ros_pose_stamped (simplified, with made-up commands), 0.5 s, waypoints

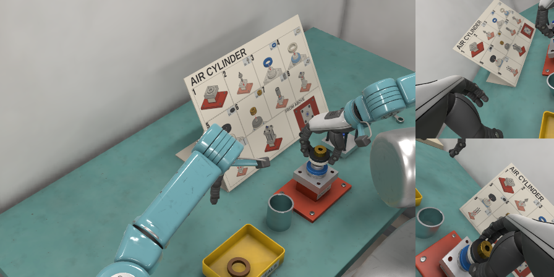R 513 -102 127, 0 0 -100, 92 40 0, 42, tips 15 18 124, 25 75 126, 6 75 125. L 526 189 172, 0 0 -100, -96 28 0, 57, tips 15 -10 124, 21 -83 126, 4 -83 125. Base. Camera -159 616 1005, 64 -40 -66, -52 -85 0
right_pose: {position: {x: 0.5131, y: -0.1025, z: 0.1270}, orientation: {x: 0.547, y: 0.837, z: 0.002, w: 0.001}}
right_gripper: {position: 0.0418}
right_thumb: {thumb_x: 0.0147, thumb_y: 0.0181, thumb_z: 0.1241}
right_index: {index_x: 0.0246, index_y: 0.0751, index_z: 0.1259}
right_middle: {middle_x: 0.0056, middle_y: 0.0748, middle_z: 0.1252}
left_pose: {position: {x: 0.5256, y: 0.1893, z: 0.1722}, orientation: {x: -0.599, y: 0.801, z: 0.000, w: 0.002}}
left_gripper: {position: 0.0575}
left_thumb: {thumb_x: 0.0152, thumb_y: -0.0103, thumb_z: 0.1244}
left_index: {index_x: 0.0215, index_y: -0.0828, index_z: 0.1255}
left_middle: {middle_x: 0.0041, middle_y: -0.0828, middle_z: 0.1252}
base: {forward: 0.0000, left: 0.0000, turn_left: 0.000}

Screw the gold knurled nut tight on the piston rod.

right_pose: {position: {x: 0.5134, y: -0.1025, z: 0.1162}, orientation: {x: 0.547, y: 0.837, z: 0.002, w: 0.001}}
right_gripper: {position: 0.0269}
right_thumb: {thumb_x: 0.0157, thumb_y: 0.0319, thumb_z: 0.1216}
right_index: {index_x: 0.0237, index_y: 0.0672, index_z: 0.1248}
right_middle: {middle_x: 0.0055, middle_y: 0.0687, middle_z: 0.1239}
left_pose: {position: {x: 0.5256, y: 0.1893, z: 0.1721}, orientation: {x: -0.599, y: 0.801, z: 0.000, w: 0.002}}
left_gripper: {position: 0.0581}
left_thumb: {thumb_x: 0.0153, thumb_y: -0.0102, thumb_z: 0.1244}
left_index: {index_x: 0.0214, index_y: -0.0830, index_z: 0.1255}
left_middle: {middle_x: 0.0041, middle_y: -0.0829, middle_z: 0.1252}
base: {forward: 0.0002, left: 0.0000, turn_left: 0.000}
